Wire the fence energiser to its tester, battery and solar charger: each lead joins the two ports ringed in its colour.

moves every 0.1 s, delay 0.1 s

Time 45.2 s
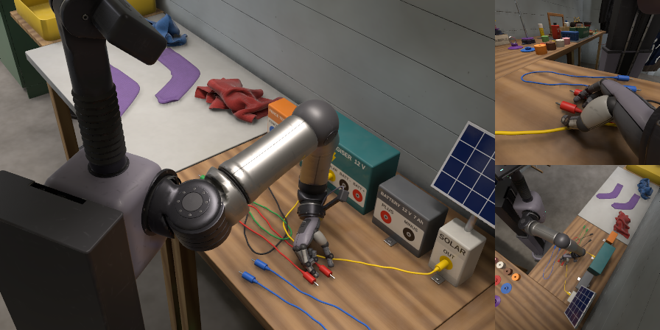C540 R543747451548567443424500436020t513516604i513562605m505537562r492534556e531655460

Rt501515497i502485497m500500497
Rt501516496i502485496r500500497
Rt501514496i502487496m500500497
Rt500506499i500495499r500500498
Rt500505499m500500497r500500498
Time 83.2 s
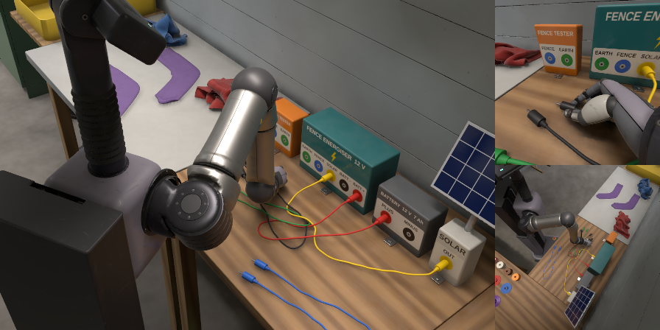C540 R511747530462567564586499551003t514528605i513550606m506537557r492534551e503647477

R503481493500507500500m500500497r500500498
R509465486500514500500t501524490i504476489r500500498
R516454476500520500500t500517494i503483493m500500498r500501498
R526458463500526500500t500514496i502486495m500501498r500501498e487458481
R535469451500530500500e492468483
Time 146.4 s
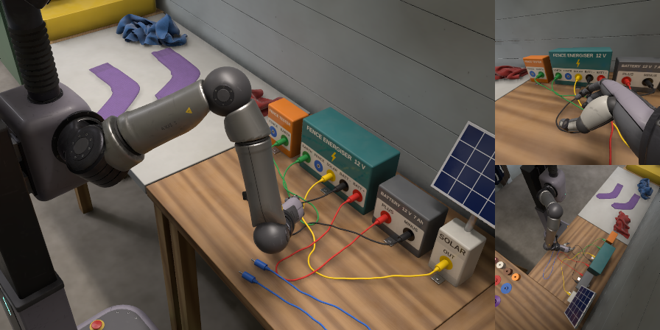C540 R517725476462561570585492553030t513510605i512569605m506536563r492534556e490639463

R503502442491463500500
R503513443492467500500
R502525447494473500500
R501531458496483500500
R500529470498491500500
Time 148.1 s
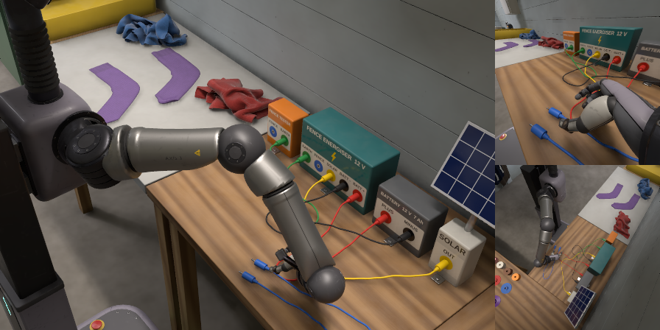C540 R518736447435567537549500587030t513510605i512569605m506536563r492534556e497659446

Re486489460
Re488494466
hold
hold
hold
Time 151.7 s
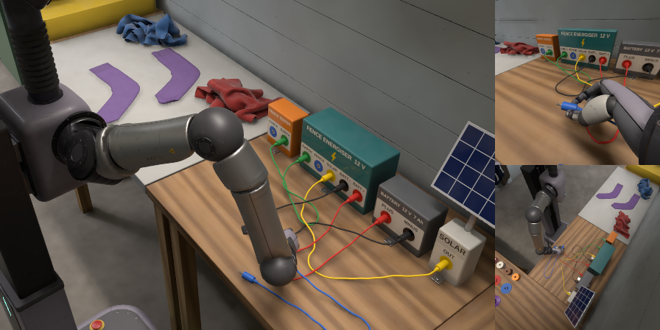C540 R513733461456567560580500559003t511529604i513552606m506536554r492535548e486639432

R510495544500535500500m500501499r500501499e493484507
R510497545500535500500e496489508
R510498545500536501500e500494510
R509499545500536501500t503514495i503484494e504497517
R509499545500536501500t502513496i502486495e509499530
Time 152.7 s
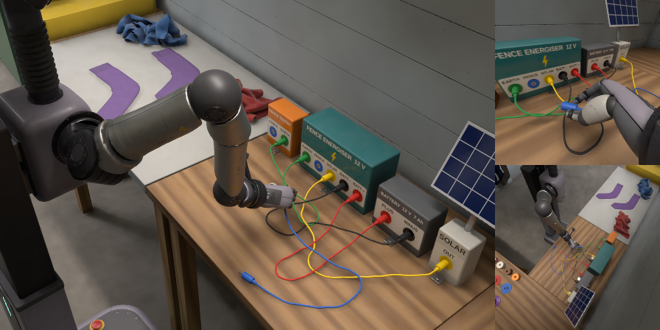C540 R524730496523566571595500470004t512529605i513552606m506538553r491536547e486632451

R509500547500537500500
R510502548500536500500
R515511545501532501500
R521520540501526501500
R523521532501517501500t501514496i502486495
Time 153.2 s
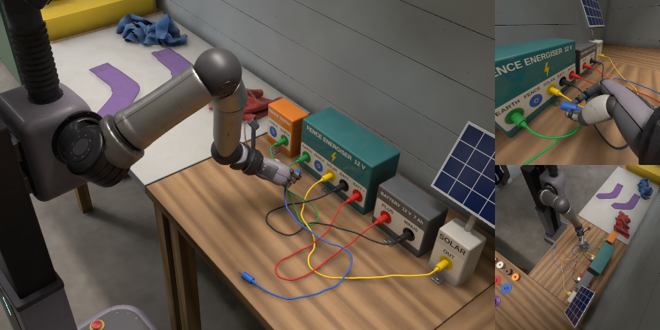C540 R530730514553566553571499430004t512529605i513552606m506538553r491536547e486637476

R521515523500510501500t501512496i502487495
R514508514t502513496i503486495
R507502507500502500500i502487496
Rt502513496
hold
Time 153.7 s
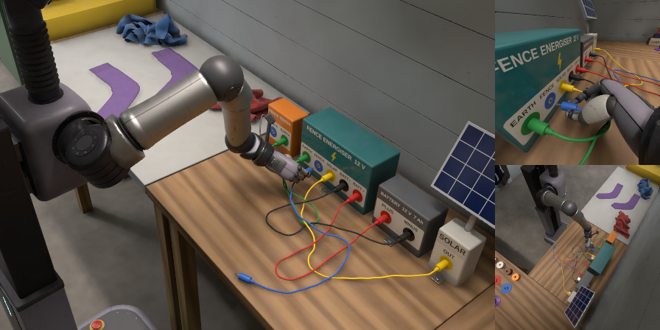C540 R537737523560567544559500419004t512529605i514552606m506538553r491536547e487646486

hold
R499499500
hold
hold
R502499502501503498500
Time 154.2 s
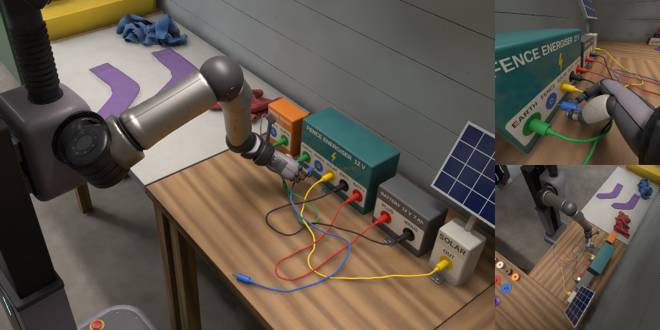C540 R538736523560567544559500419004t512529605i513552606m506538553r491536547e487646486

R504499505502505497500
R506499506502505497500
R505499506
R505498505
R504498504
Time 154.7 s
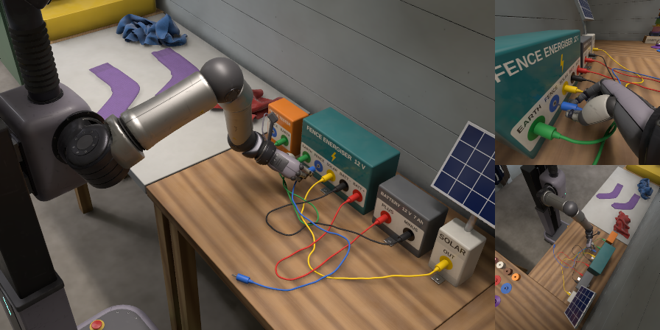C540 R540736524564564542555500417004t512529605i513552606m506538553r491536547e486648487

hold
hold
Rt503514496i503485495
Rt503516495i503483494
Rt503518493i503481492
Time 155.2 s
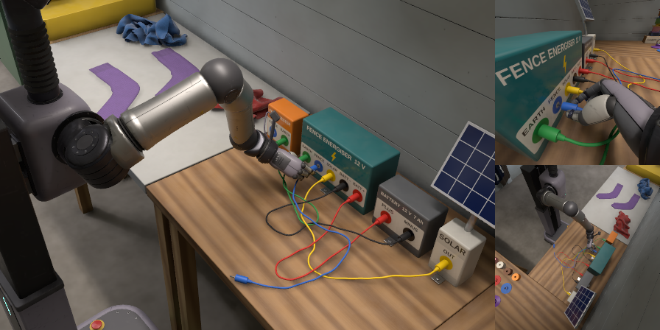C540 R541736525564564542555500416004t511529605i513552606m506538553r491536547e487648488

Rt503521492i503478491
Rt504523491i505476490
Rt504525489i504474488
hold
Rt504518493i504481492
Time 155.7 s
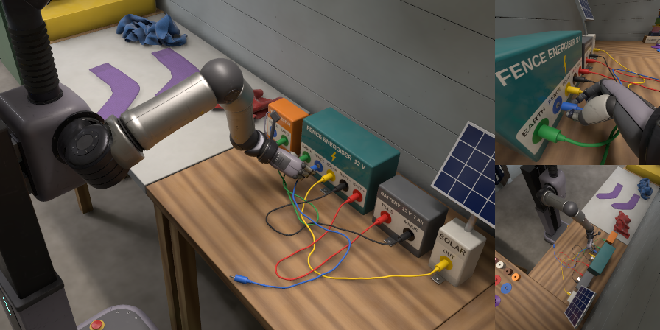C540 R541736525564564542555500416003t511529605i513552606m506538553r491536547e487648488

Rt504523490i503476489
R501499503t506531484i503467482
R502499506501500500500t506529485i500470484
R504500508503503502500t507532483i504467481
R506499511507506504500t508533482i506466480
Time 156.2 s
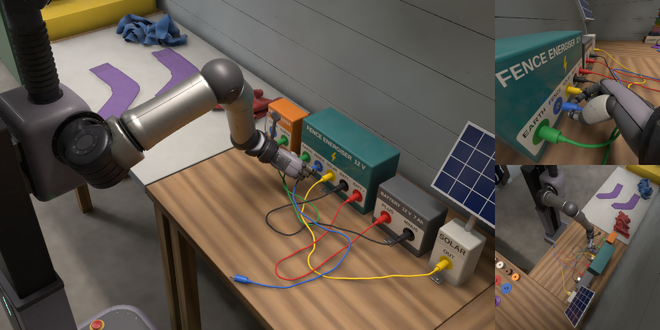C540 R541736525564564542555500416002t509530604i514551606m506538553r491536547e487648488

R511499516513513508500
R514499519518517511500
R513499518516515510500
hold
hold
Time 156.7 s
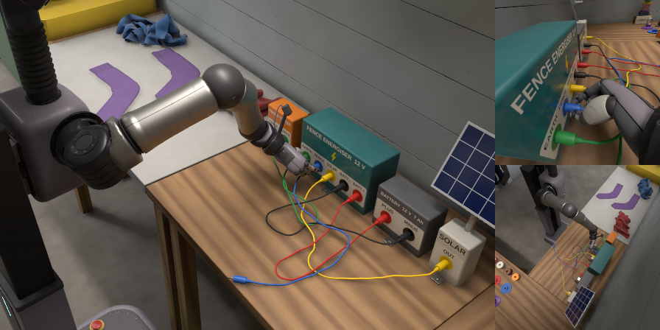C540 R544736528565564541539518410000t504533603i513552606m506538553r491536547e488651486

hold
R506502511
hold
Rt514529485
R504502508499496498500t513519492i505474488m500500502r500499501
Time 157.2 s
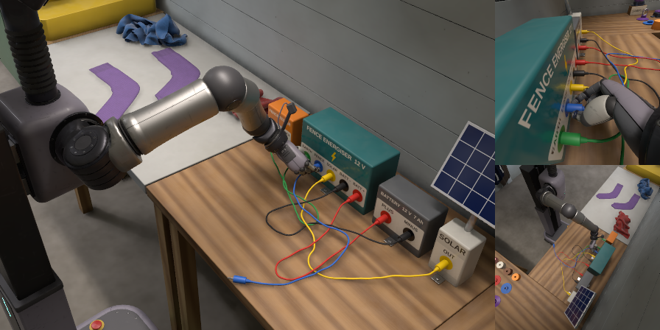C540 R544735528565564541535523409000t502534602i513553606m506538553r491536547e489651486

R503502505497494497500t511499500i501493496m500499506r500498505
R501502501495493496500t511485503i500507500r500498506
R498500497494493496500t510483503i500508500m499500507r500498506
R491489491495495497500t507483502i500508500r500500506
R485476486497495497500t507484501i500504500m500500503
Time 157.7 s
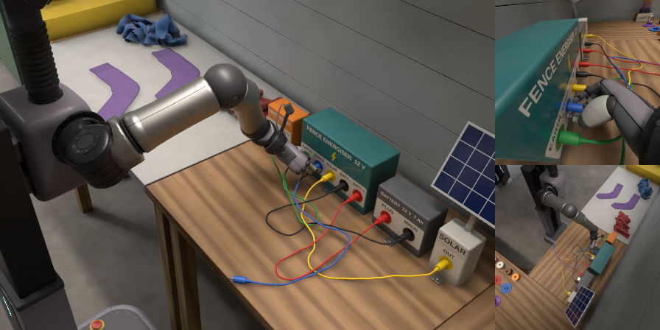C540 R544736529564564542542516411012t510524604i513560606m505537560r492533554e488650486

R480467475498489497500t505489500
R476465465499481497500t500499500i500499500r500500499
R477474457499472498500t497504500
R479486454500466498500t497505500
R482495454500462498500
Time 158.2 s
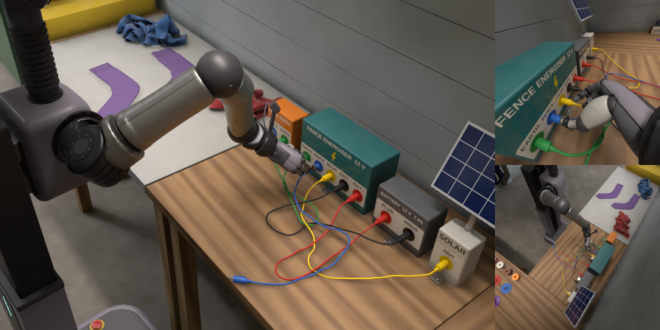C540 R538725517556563554561512422022t514515604i513562605m505537562r492534556e487637475

R483500455500461498500
R483501456500460498500
R482501457500459497500
R482500458500459497500
R483501459500460497500e475516416
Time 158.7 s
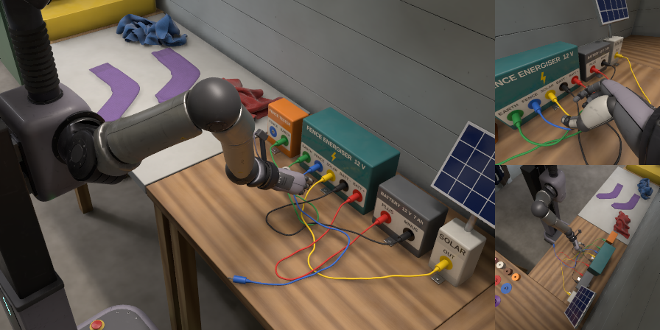C540 R531724500524561575592510462020t513516604i513562605m505537562r492534556e486633443

R484502463499464497500e474517432
R486503468498469497500e480510458
R489503471498472497500e486502479
R491503471498472497500e495493500
R490502468498470497500e504487520
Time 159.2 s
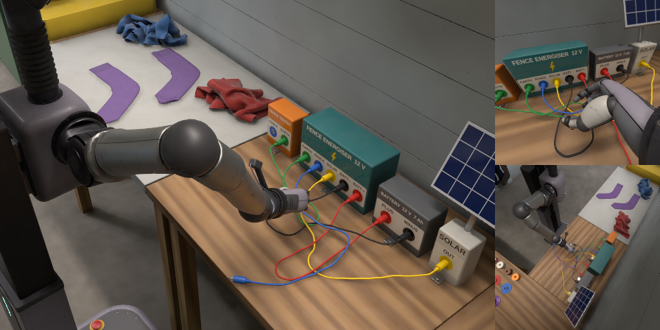C540 R526724487492561579600505506020t513517604i513562605m505537562r492534556e478638419

R488502465498466498500e514486537
R485501463498462499500e520492543
R483501462498459499500e521502535
R482500460498458499500e519512521
R482500459499458499500
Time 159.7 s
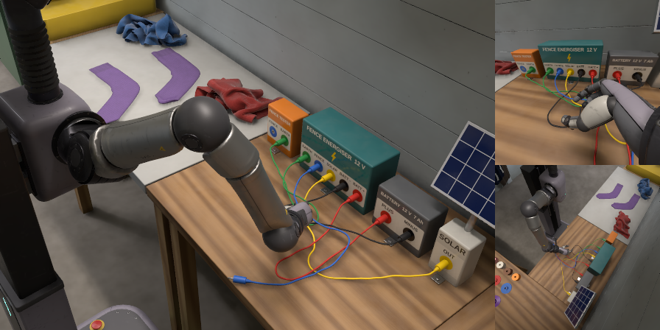C540 R521725472461564567587501550020t513517604i513562605m505537562r492534556e482634430

R483500458499459499500
R483500459499459498500
R484500459499459498500
R483504459499461497500
R483516457500466498500e516531507
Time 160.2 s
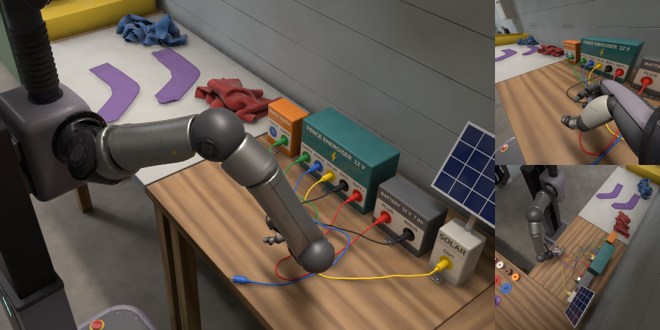C540 R514725455434566536548500588020t513517604i513562605m505537562r492534556e488641433

R484526459500473498500e517536508
R487531467500483499500
R490528477
R493518487
R496509494
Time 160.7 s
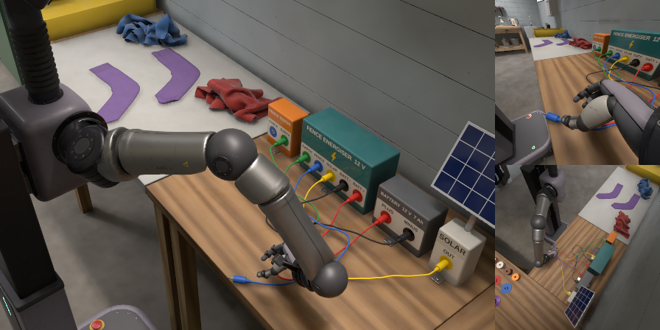C540 R509735441428567515520500598020t513517604i513562605m505537562r492534556e493653435

hold
hold
hold
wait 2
R490508504500499500500e503503508
R481516506500498500500e505505511
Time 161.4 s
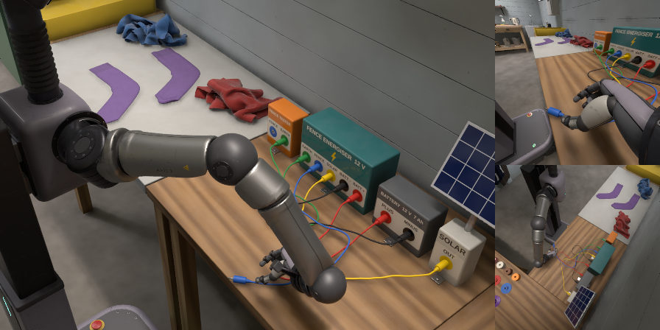C540 R508736440428567515520500598020t513517604i513562605m505537562r492534556e493655434

R474524508
R473525508
R479523506500499500500
R485518503
R492511502
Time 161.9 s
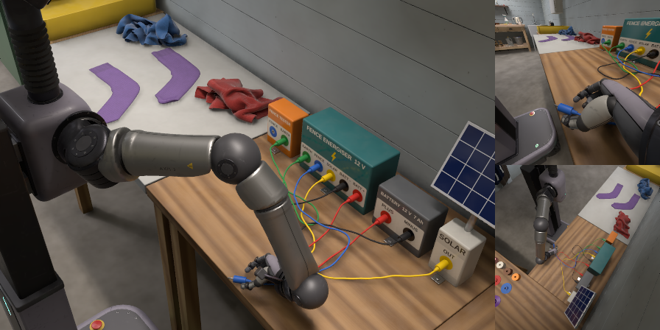C540 R500745442427567514518500598020t513517604i513562605m505537562r492534556e495657437

hold
R498502501
hold
hold
Ri499501500
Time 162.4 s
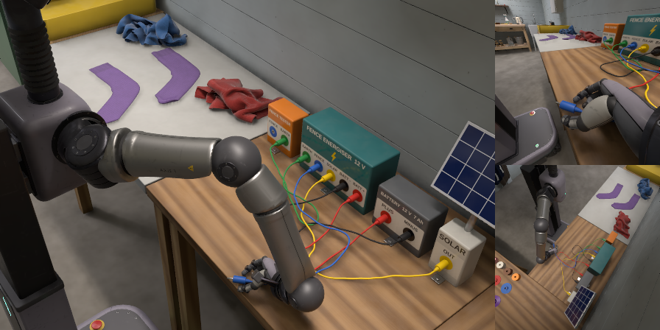C540 R499747443427567514518500598020t513516604i513561605m505537562r492534556e495659437

Rt500503500i499496500
Rt500504500
Rt499500500i500495500
Ri500494500
Ri500494500
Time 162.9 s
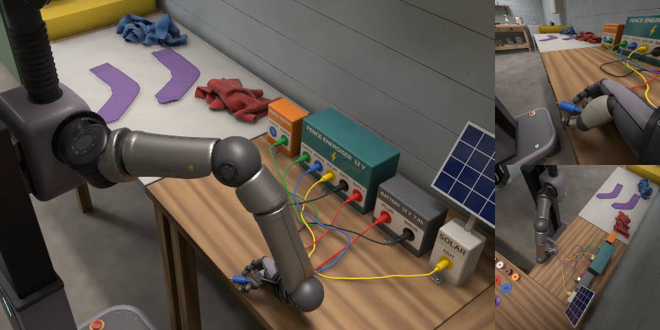C540 R499747443427567514518499598019t513517605i513559606m505537562r492534556e495659437

Ri500493500
Ri500492499
Rt500501500i500491499
Ri500492499
Ri500493500
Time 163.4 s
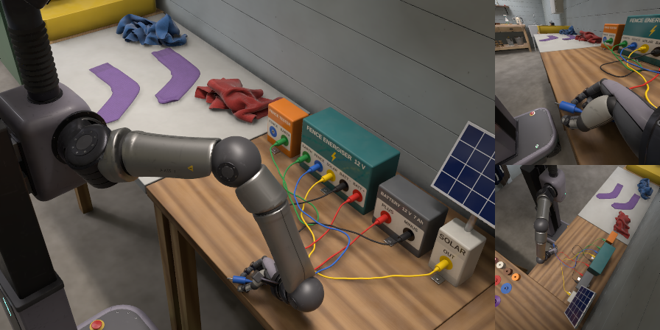C540 R499747443427567514518499598016t513516605i513552606m505537562r492534556e495659437

Ri500493500
Ri501492499
Ri501491498
Rt500503500i501495499
Rt501512498i502489496m500500499r500500499
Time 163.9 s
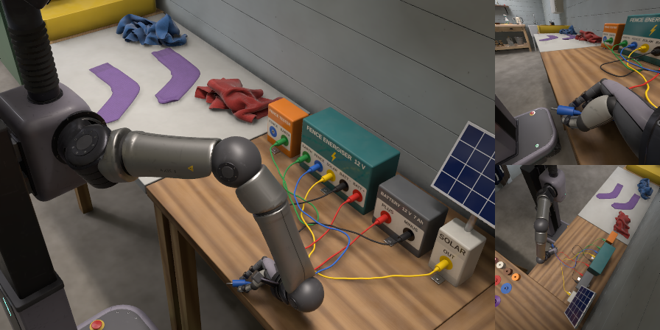C540 R499747443427567514518499598011t513517605i514543606m505537562r492534556e495659437

Rt501521494i503481491m500500497r500500497
Rt502524493i504479489
Rt501518496i502486493m500500497r500500497
Rt501515497i502489495m500500497
Rr500500498
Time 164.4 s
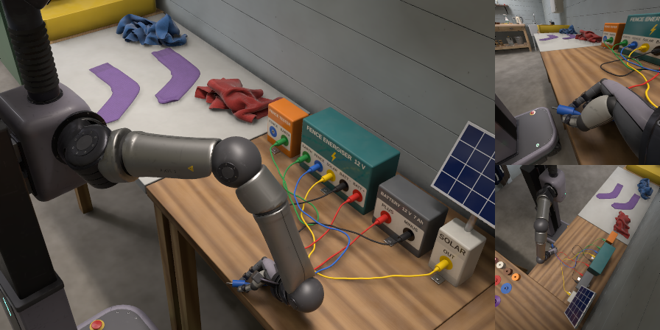C540 R499747442427567513518500598008t513518605i514541605m505537559r492534552e495659437

Rm500500497r500500498
Rr500500498
hold
Rm500500498r500501498
hold
hold
Rm500501499r500501499
hold
R500500501
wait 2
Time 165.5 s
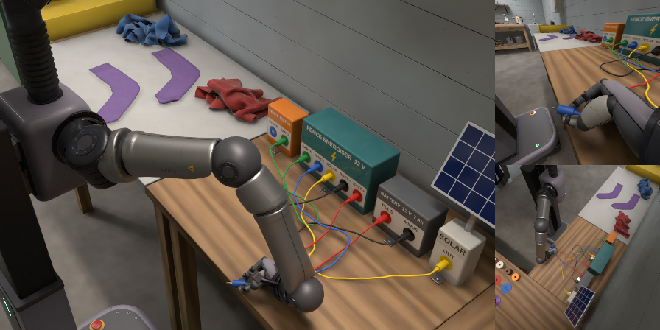C540 R499747442427567513518500598009t513518605i514541605m506538553r492535548e495659437

Rt501518496i503486494r500501499
Rt501520495i503484492
Rt502522494i504482491
Rt502525493i504480489
R500498501500501500500t502528491i505477487
R500492503500504500500
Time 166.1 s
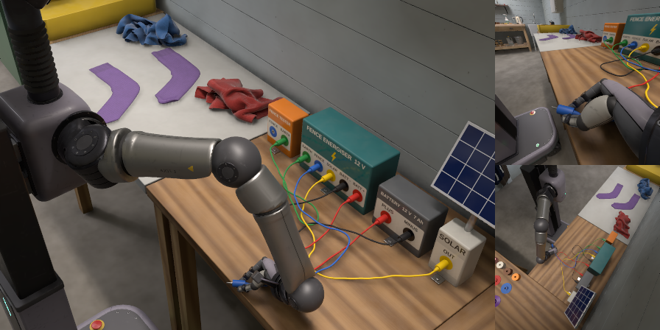C540 R499747442427567513518500598009t513518605i514540604m506538553r492536547e495659437

R500483506500509500500
R500470511500517500500t502526492i504480489
R499461516500524500500t503523493i504481490e487457501
R498461525500530500500t503516496i503488494m500500499e484453502
R498467534500533500500t503514497i502489495
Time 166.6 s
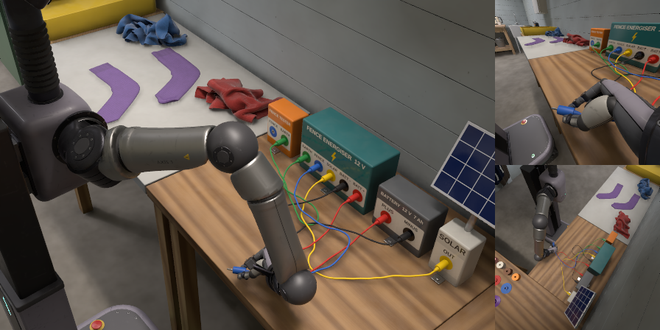C540 R499739446431567526536500593008t511519605i514540605m506538553r492536547e493651437

R498478544500535500500
R499488552500536500500
R501494557500536500500
R502497559501536500500
R503498561501535500500t502515497i502486494e487483494
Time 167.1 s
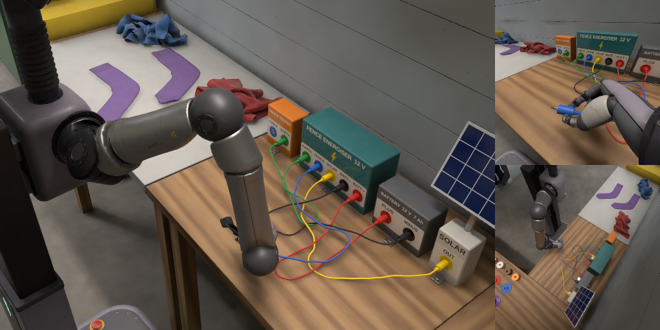C540 R500732463448568553571499571009t512519605i515541605m506538552r492536547e487636440

R505498561500535500500t502518496i502484493
R506498562500535501500t503520495i503482491
R506498562500536501500t503523494i504480490
R504498563500536501500t504525492i504479488e509506517
R501499562500536501500t504528491i505477487e516509536
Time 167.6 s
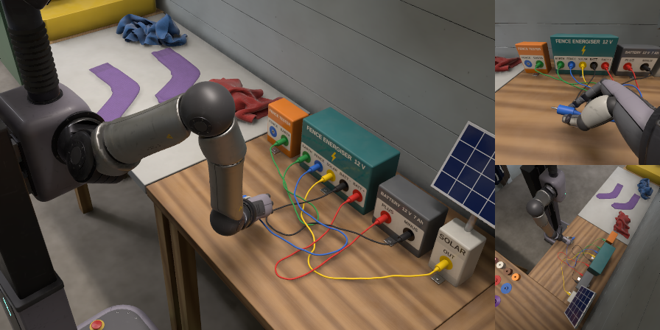C540 R503731490482567572597498526008t512519605i514541605m506538552r492536547e484632438

R497500561499536501500e518512553
R494501559499536501500t504527491e516515565
R491501559499536501500e512518573
R488500559499536501500t503520495i503483492
R487500560499537501500t503514497i502489495
